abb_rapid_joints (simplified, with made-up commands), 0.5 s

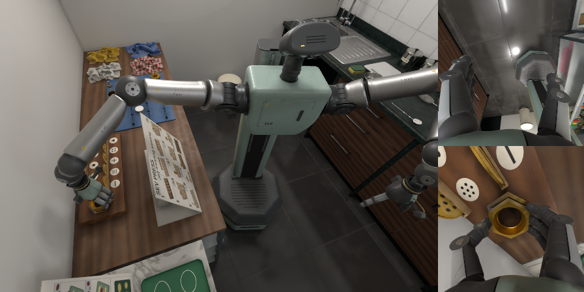R joints -29 114 -13 65 -58 37 2, 364 -757 855, -1 1 -100, 22 97 1, 62, tips 0 -43 145, 23 34 147, 0 37 147, -23 36 146. L joints -23 131 17 121 -59 25 -127, 435 372 935, 0 0 -100, 0 -100 0, 126, tips 0 76 145, 23 -74 147, 0 -74 147, -23 -74 147. Torso joints 636. Base. Camera 741 -310 1706, -61 5 -79, 4 100 4
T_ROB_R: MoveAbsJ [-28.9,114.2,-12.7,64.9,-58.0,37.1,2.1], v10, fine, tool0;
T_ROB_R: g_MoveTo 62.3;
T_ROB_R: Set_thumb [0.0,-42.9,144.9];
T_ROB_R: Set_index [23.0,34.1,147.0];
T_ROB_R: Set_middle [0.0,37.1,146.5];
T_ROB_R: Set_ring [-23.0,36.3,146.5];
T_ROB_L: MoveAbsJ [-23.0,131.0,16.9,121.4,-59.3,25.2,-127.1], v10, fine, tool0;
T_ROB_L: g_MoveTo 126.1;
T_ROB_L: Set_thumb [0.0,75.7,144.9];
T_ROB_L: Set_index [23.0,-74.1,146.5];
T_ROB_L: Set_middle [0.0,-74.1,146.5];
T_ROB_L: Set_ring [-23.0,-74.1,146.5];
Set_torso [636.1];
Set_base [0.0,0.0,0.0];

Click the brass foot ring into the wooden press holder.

T_ROB_R: MoveAbsJ [-30.2,113.7,-12.1,64.7,-57.2,36.9,2.5], v20, fine, tool0;
T_ROB_R: g_MoveTo 47.8;
T_ROB_R: Set_thumb [0.0,-20.0,140.9];
T_ROB_R: Set_index [23.0,23.2,145.5];
T_ROB_R: Set_middle [0.0,23.9,144.6];
T_ROB_R: Set_ring [-23.0,22.0,144.6];
Set_base [-0.1,-0.1,0.0];
